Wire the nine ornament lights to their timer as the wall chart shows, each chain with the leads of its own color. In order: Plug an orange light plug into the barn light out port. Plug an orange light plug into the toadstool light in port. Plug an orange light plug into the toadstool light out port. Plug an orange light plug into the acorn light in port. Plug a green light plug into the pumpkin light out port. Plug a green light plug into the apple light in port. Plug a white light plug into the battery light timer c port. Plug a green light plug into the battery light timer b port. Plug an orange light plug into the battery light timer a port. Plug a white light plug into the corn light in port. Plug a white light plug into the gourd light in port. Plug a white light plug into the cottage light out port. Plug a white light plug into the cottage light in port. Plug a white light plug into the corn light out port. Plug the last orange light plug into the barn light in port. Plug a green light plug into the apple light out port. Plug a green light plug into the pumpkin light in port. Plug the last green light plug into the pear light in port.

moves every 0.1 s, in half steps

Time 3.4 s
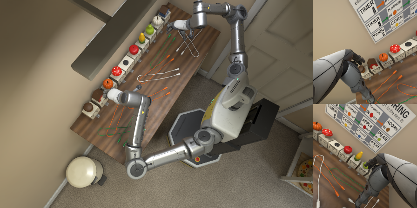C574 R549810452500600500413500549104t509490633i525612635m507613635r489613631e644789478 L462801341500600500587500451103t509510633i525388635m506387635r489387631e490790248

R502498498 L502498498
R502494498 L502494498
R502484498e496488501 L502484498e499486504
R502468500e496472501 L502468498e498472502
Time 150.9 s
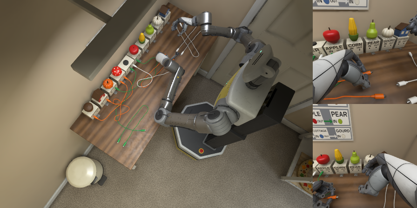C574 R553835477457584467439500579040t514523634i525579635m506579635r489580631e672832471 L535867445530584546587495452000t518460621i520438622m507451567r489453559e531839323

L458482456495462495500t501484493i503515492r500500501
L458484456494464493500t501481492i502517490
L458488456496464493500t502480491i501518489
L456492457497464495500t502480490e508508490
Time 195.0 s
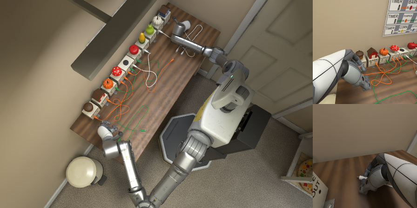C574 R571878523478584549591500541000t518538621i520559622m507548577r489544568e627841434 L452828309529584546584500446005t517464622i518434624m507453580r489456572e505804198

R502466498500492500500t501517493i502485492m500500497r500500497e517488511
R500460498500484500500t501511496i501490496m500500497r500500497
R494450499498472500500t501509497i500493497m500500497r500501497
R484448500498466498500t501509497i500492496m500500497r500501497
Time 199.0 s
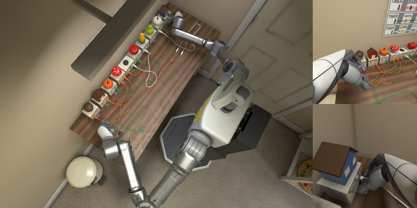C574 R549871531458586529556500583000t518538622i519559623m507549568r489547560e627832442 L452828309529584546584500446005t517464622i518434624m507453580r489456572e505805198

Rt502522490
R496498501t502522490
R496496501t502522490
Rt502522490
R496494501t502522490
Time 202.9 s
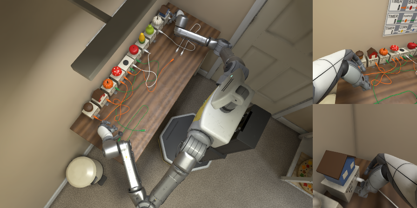C574 R552864528455586526550500587015t516528622i518571623m507548572r489544565e633831443 L452828309529584546584500446005t517464622i518434624m507453580r489456572e505804198

R524476462500464500500t499492500i499509500m499500507r500499506e580478499
R522480460500460502500m500500506r500500504e582474498
R522484458500460502500t500499500i500502500m500499504r500500503e577472497
R521488454498462502500e573470496
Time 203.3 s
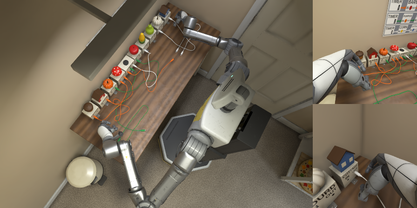C574 R556861519450586513524499597024t515522622i517578623m507547579r489544571e650826443 L452828309529584546584500446005t517464622i518434624m507453580r489456572e505804198

R518490453498460502500m500500501
R516492453500460502500
R517494455500460502500
R514496454498460500500
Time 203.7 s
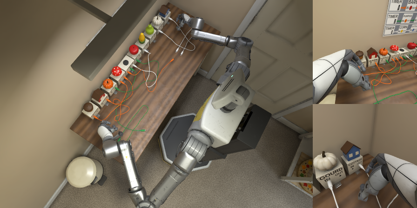C574 R559860509448585499497500600024t515522622i517578623m507547580r489544571e664819441 L452828309529584546584500446005t517464622i518434624m507453580r489456572e505804198

R514498454498460500500
R512498454498460502500
R512500452498462502500
R512502452498462502500
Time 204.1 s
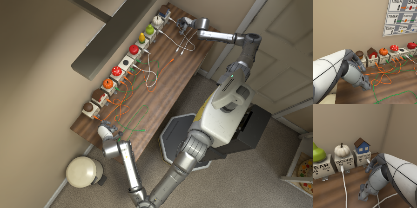C574 R561860499450585484469500595024t515522622i517578623m507547580r489544571e673809442 L452828309529584546584500446005t517464622i518434624m507453580r489456572e505804198

R512504452498460502500e524426517
R511504455500460502500e515418523
R511506455500460500500e504414528
R508510453498460500500e491412533
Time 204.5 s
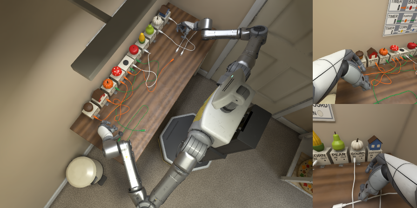C574 R564861488456585470443500582024t515522622i517578623m507547580r489544571e677794446 L452828309529584546584500446005t517464622i518434624m507453580r489456572e505804198

R506510454498462500500e476408538
R506510462498468502500e469416536
R506508470498474502500
R505508474498476500500
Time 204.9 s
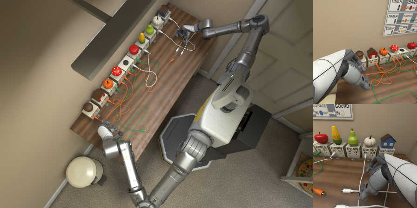C574 R565864480463584460426500568024t515522622i517578623m507547580r489544571e672777452 L452828309529584546584500446005t517464622i518434624m507453580r489456572e505805198

R508508480500478498500e457442530
R504508483502480498500e482492510
R500514473498478500500e502536498
R500514473498476500500e505548495
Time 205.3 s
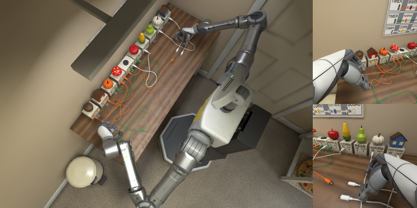C574 R565867475469584455417500556024t515522622i517578623m507547580r489543571e667773455 L452828309529584546584500446005t517464622i518434624m507453580r489456572e505804198

R500514482500478500500
R499520486500480500500
R498512492
hold
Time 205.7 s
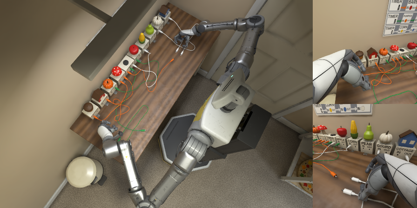C574 R565870473474584452411500547024t515522622i517578623m507547580r489543571e667782454 L452828309529584546584500446005t517464622i518434624m507453580r489456572e505804198

hold
hold
hold
R486512485500502500500t500502500i500499500
R473528471500506500500t501505500i500496500
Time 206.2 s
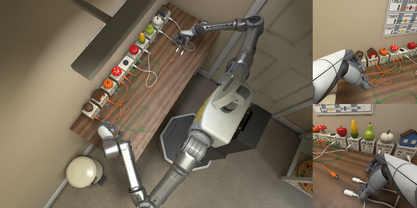C574 R564871472474584452412500547024t515523622i517578623m507547580r489543571e666782454 L452828309529584546584500446005t517464622i518434624m507453580r489456572e505804198

R475532469
R487528476t501505500i501496500
R497520486t501504500i501496500
R501512496t501504500i501496500
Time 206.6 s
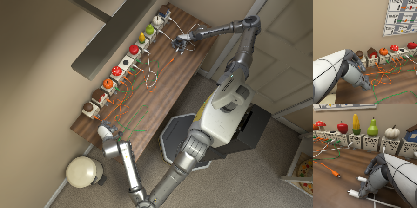C574 R560877467473584452413500549015t516529622i518573623m507547580r489544571e663784456 L452828309529584546584500446005t517464622i518434624m507453580r489456572e505804198

Rt501504500i500496500
Rt501504500i500496500
Rt501504501i500496501
Rt500504501i500496501
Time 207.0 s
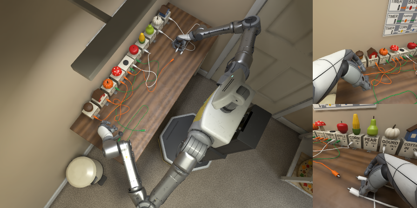C574 R560878467473584452413500549008t517533622i518568623m507547580r489543571e663785456 L452828309529584546584500446005t517464622i518434624m507453580r489456572e505804198

Rt500504500i500495500
Rt501505500i501495500
Ri501495500
Rt501504500i501495500
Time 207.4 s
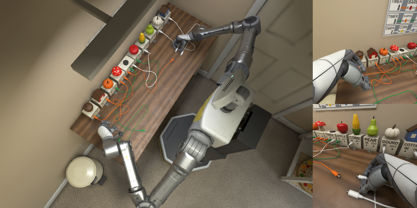C574 R560878467473584453413500549001t518538622i519563624m507547580r489543571e663785456 L452828309529584546584500446005t517464622i518434624m507453580r489456572e505804198

Rt500504499i500496498
Rt501513495i502488493m500500497r500500497
R502502498t502521491i504481488
R502492498t502522490i504480487m500500496r500500497
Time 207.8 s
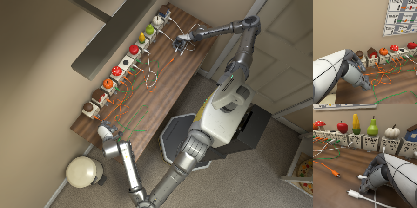C574 R560878467473584452413500549000t518540621i519561623m507547577r489544568e663785456 L452828309529584546584500446005t517464622i518434624m507453580r489456572e505804198

R502480500500502500500t502522491i504480488m500500497r500500497
R503468503502508500500t502520492i504482490m500500497r500500497
R503464505500514500500t501514495i502486494m500500497r500500497e501456506
R502464508500520500500t500509497i501491496m500500497r500501497e530500485
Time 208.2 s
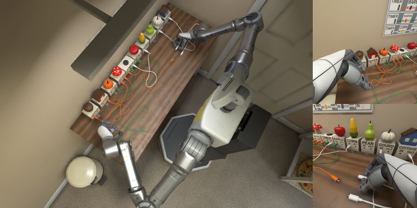C574 R560872469471584455416500555000t518540622i519561623m507547573r489544564e663777457 L452828309529584546584500446005t517464622i518434624m507453580r489456572e505804198

R503468512500526500500t501510496i502490495m500500497r500501497e554548466
R504472520500532502500t501513495i503487493m500500497r500501497
R507476533500536502500t501515493i503485491m500500497r500501498
R505478542500538500500t502518492i503483490m500501497
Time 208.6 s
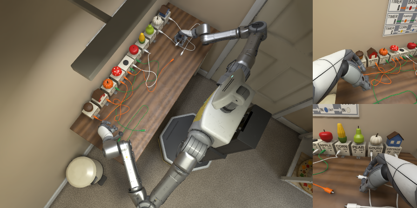C574 R561866474461584462431500572000t518540622i519561623m507548569r489545561e674788449 L452828309529584546584500446005t517464622i518434624m507453580r489456572e505805198

R504484544502540500500t502520491i503481489r500502499
R502488545502540500500t502522490i504479487
R504492544502540500500t502522490
R502494547502538500500t502522490
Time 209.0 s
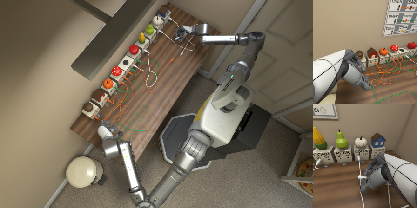C574 R560864483454585473450500587000t518540622i520560623m507548568r489547560e677803442 L452828309529584546584500446005t517464622i518434624m507453580r489456572e505805198

R502498545502538500500t502522489
R500500545500540498500t502522489
R500502545500540498500t502522490
R495502544502538498500t502522490
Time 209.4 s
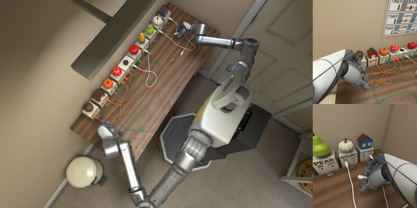C574 R559864494449585488479501598000t518540622i520560623m507548568r489547560e673816438 L452828309529584546584500446005t517464622i518434624m507453580r489456572e505805198

R495504542502538498500t502522490
R493504543502538498500t502522489
R493506543500538498500t502522489
R491510543500540498500t502522490
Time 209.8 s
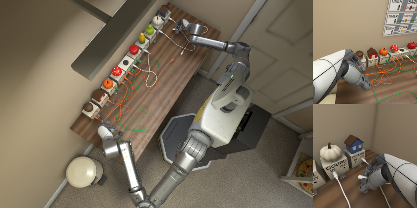C574 R557864503448585501502500600000t518540622i520560623m507548568r489547560e663827436 L452828309529584546584500446005t517464622i518434624m507453580r489456572e505805198

R489512543500540498500t502522490i503480488e433536502
R486512540500538498500t503522490
R484512538500538498500t503522490
R481514537500538498500t503522489
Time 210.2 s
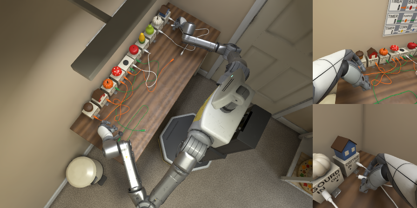C574 R554867513451586516532501595000t518540622i519560623m507548568r489547560e649833437 L452828309529584546584500446005t517464622i518434624m507453580r489456572e505804198

R477516534499538496500t503522489
R475516528499536496500t503522489
R476514522500528498500t503522490
R483512514500518498500t503522490
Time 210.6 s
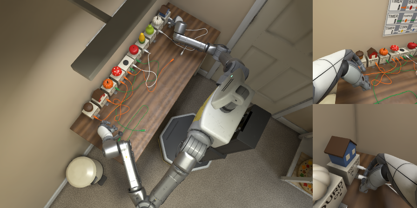C574 R548870519457586526552501585000t518540622i519560623m507548568r489547560e633837437 L452828309529584546584500446005t517464622i518434624m507453580r489456572e505804198

R493506506t503520490i504482489
R500502500500504500500t502515493i503487493r500500499
Rt501509496i501492496m500501499
Rt501509496
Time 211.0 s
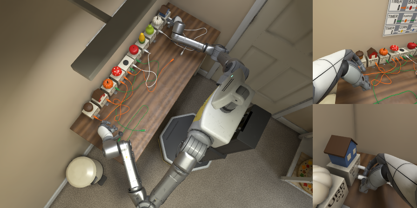C574 R548871520458586527554500584000t518539622i520561623m507549567r489547559e629838437 L452828309529584546584500446005t517464622i518434624m507453580r489456572e505804198

Rt501510496
Rt501510496m500500501r500500501
R500498500502502500500
R496498499502506502500
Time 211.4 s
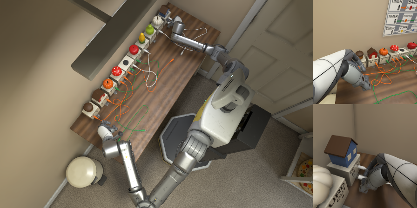C574 R548871520458586528555500583000t518539621i519561623m507549568r489547560e629838437 L452828309529584546584500446005t517464622i518434624m507453580r489456572e505804198

R492500500503506503500
R493500504501504504500
R493500506
R495498503
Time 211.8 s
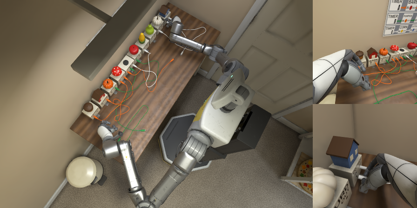C574 R546871521457585530557500582000t518539621i519561623m507549568r489547560e626839436 L452828309529584546584500446005t517464622i518434624m507453580r489456572e505804198

R497498503
R497498503t501511496i502490495
R495498503t501513495i502488494
R495498503t502516494i503486493
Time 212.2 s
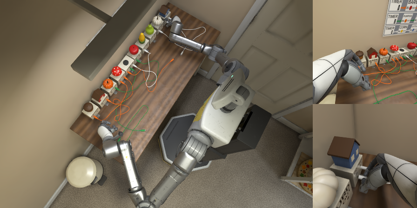C574 R545871521457585530557500582000t518539621i519561623m507549568r489547560e625838436 L452828309529584546584500446005t517464622i518434624m507453580r489456572e505804198

R495498503t502518493i503484491e493492508
R495500503t502520491i503482489
R495500503t503522490i502479488
R493500504500500500500t503522490
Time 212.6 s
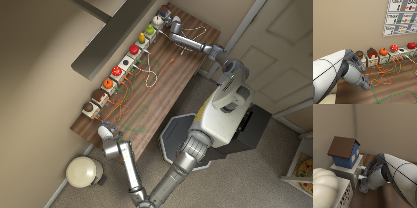C574 R545871522457585530557500582000t518540622i520560623m507549568r489547560e625838437 L452828309529584546584500446005t517464622i518434624m507453580r489456572e505804198

R493498504t503522489i502480488
R493498504t503523489
R491498506t503523489
R491500506t503523489
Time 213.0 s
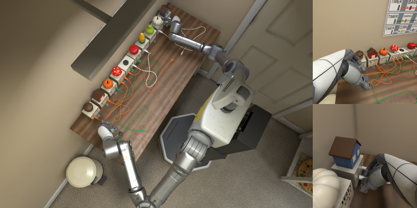C574 R544871522458586530558500582000t518540622i520560623m507549568r489547560e624837437 L452828309529584546584500446005t517464622i518434624m507453580r489456572e505804198

R491500506t503523489
R491500504t503523489
R496498501t503523489
R502498498t503523489
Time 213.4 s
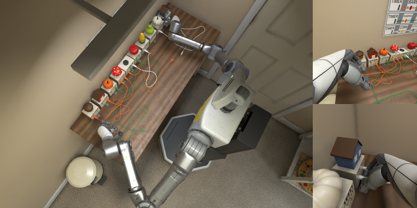C574 R543870522457585530558500582000t518540622i520560623m507549568r489547560e624837438 L452828309529584546584500446005t517464622i518434624m507453580r489456572e505804198

R505500497t503523489
Rt503523489
Rt503518492i503485492
Rt502515493i502487493m500500499
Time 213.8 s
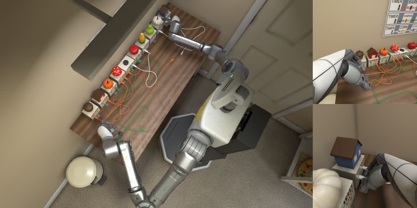C574 R544871522457585530558500582000t518540622i519560623m507549568r489547560e624837437 L452828309529584546584500446005t517464622i518434624m507453580r489456572e505804198

Rt502513494i502490495r500500499
Rt501507497i501494497
R500500500t500501500i500499500m500500501r500500501
Rt500499500i499500500r500500501
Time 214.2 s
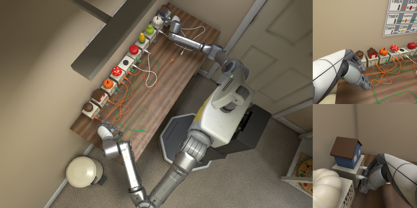C574 R544871522457585530558500582000t518539622i519561623m507549567r489547560e624837437 L452828309529584546584500446005t517464622i518434624m507453580r489456572e505804198

Ri500501500
R502494500t500499500
R503482497i500501500
R510470492500496500500t500498500i500502500
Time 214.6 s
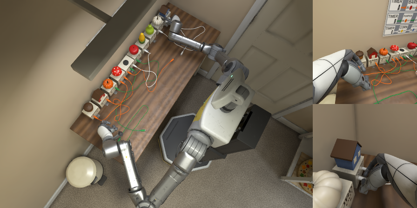C574 R544868522457585530557500582002t518537622i519563623m507549568r489547561e624837438 L452828309529584546584500446005t517464622i518434624m507453580r489456572e505804198

R520466481500488500500m500499503r500499503
R531468475500480500500i500502500m500498507r500499505
R534472470500470502500m500498508r500499506e578488501
R533478466500464502500m500499507r500499505e586482500
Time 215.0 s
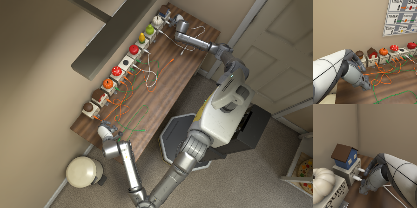C574 R550863516453585522543500590004t517536622i519565623m507547576r489546566e636836438 L452828309529584546584500446005t517464622i518434624m507453580r489456572e505804197

R531484463500462502500m500500505r500498505e585478498
R530486461500462500500i499501500r500498504
R530488459500460500500
R529490457498460502500m499500501
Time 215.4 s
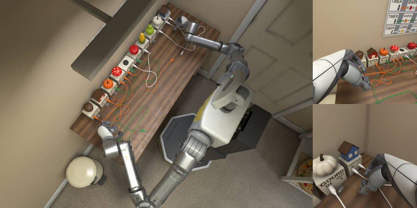C574 R556860507449585509516499599005t517536622i518566623m507547579r489543571e654831437 L452828309529584546584500446005t517464622i518434624m507453580r489456572e505804198

R527494457498460502500
R527494457498462502500m500500501
R527496457500462502500
R527498455500460502500
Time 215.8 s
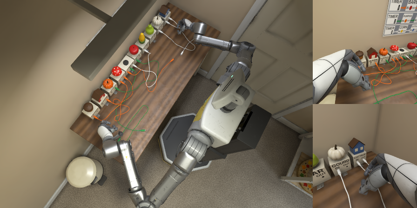C574 R561860497448585495489499599005t517536622i518566623m507547580r489543571e669823435 L452828309529584546584500446005t517464622i518434624m507453580r489456572e505804198

R525498458498460502500e559436506
R525500458498462502500e552428511
R525502456498462500500e542426513
R523504456498460500500e536424515
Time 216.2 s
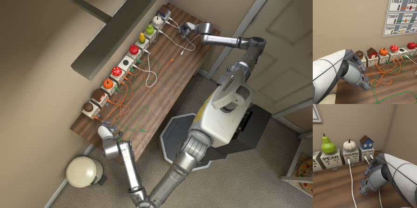C574 R566860488451585480462500592005t517536622i518566623m507547580r489543571e680810436 L452828309529584546584500446005t517464622i518434624m507453580r489456572e505805198

R521506456498460502500e527416521
R521508456498460502500
R521508456498462500500
R519510455498462500500
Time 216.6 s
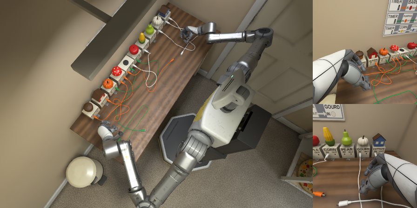C574 R570862479457584468440500580005t517536622i518566623m507547580r489543571e684792441 L452828309529584546584500446005t517464622i518434624m507453580r489456572e505805198

R516514453498460502500
R511518459498464502500
R510516471500472500500
R510512481500480500500
